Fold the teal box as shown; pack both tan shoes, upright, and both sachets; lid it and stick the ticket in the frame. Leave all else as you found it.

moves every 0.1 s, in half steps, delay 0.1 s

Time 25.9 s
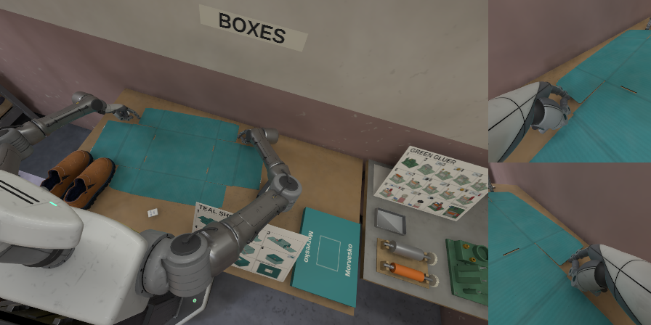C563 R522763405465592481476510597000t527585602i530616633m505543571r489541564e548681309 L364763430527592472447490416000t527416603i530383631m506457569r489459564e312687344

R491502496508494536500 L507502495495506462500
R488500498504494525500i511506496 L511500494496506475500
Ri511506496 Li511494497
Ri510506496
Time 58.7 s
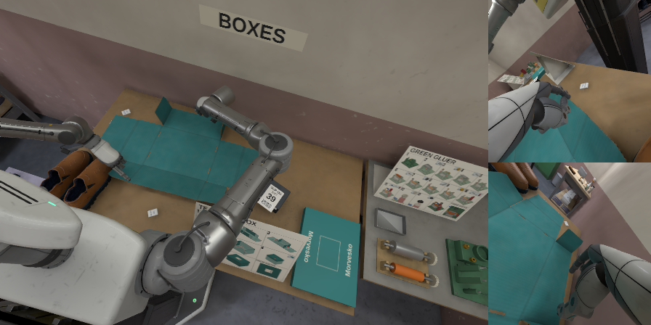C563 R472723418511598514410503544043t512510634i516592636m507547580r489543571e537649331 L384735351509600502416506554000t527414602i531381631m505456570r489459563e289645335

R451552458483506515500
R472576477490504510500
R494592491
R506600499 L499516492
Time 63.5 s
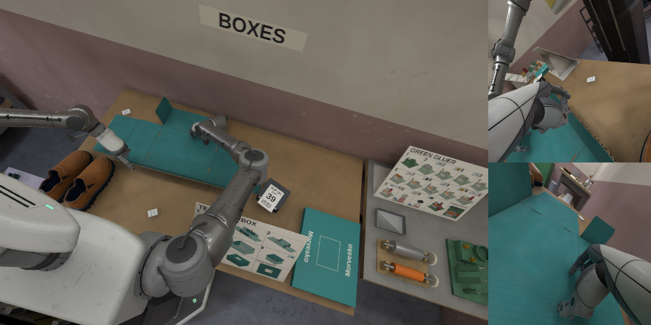C563 R462762410500600500412500548037t512513634i516586635m507547579r489543570e524675331 L387732363509600503416505555000t527415602i531381631m505456570r489459563e294646341

hold
L502500500
L504500503
hold
hold
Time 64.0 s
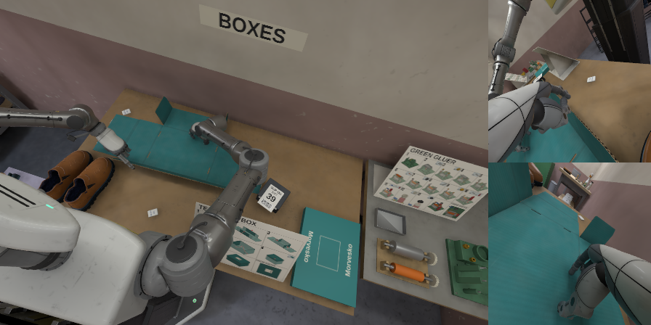C563 R462762410500600500412500548037t512513634i516586635m507547579r489543570e524675331 L387732364509600503416506555000t527415602i531381631m505456570r489459563e294646341

hold
Lt500502502i499500500
Lt496515516i495501502m501500501
Lt489549533i490504503m501499504r500499503
Lt484578531i488506503m501497507r500499505
Lt486573517i491506502m501498506r500498507
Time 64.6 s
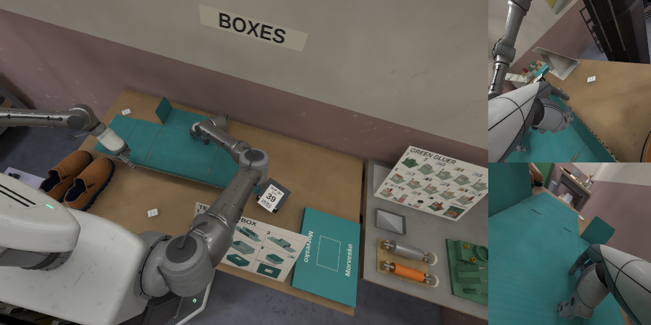C563 R462762410500600500412500548037t512513634i516586635m507547579r489543570e524675331 L387732364509600503416506555006t521441627i524383633m506456572r489459565e294646341

Lt491553500i494504501m500498506
Lt496526495m500499504r500498503
hold
hold
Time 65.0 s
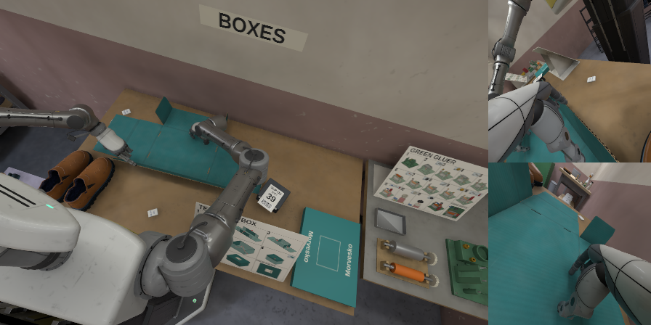C563 R462762410500600500412500548037t512513634i516586635m507547579r489543570e524675331 L387732364509600503416506555070t509507634i516388634m507454579r489457571e294646341

R503474494 Lt501496500i500503501
R503430494 Lt501491501i500506501
R500396498t500499500m500500502r500500501e534436504 Lt502489501i500509501
R501390494t500498500i500501500e530432503 L501490494t502489500i500510500
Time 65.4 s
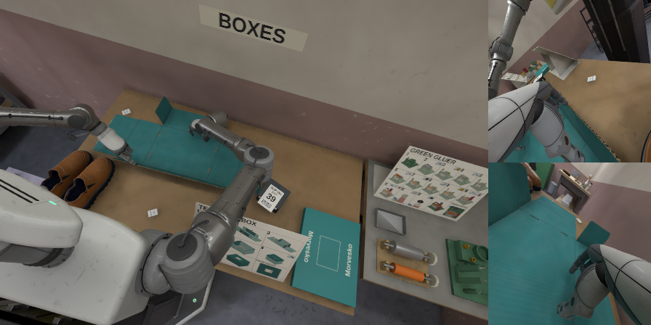C563 R462753410500600500412500548041t512512634i516590635m507547579r489543570e528671331 L387732364509600502416506555064t510503634i516393636m507453580r489456571e294646341

R501392492e524434504 L504454499t502489500i500510500
R503396492t500499500 L517422509500496500500t501495500i500510500
R516404479 L545436531498486502500t501495500i500505500e523476529
R532420459 L572468552497476504500i500504500
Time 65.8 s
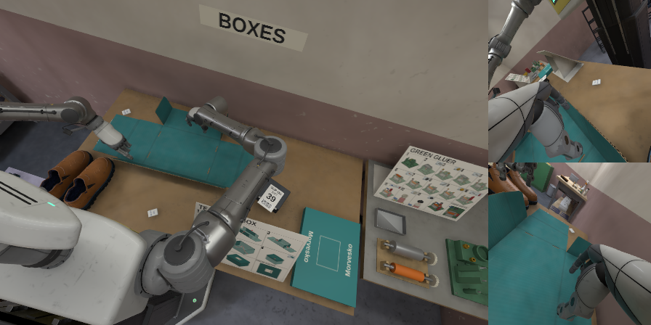C563 R462730409500600501412500547043t512510634i516591635m507547580r489543571e535656331 L389721366509600503415506552046t512492634i516406636m507453580r489456571e293642341

R550448438 L586488563497470506500t500492500i500504500
R559472421 L588496563497470504500t500499500i500501500
R563484414 L588498563500470502500t500495500i500505500
R563488414 L586498563499470504500t499503500i500499500
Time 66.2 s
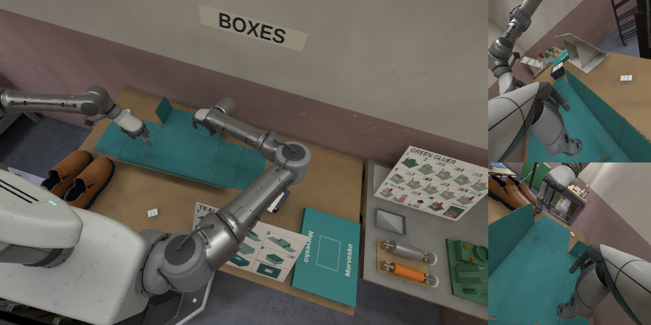C563 R475720393500600501412500548043t512510634i516591635m507547580r489543571e553646317 L410719382504600501405504530040t512488634i516409636m507453580r489456571e309645355

R563488414e558478429 L588496563499470504500e576514551
R563490414e554472427 L588500565500470502500e581512547
R563490414e549474424 L584508562502468502500t500501500
R557490421498502500500e542478426 L577524557501468504500
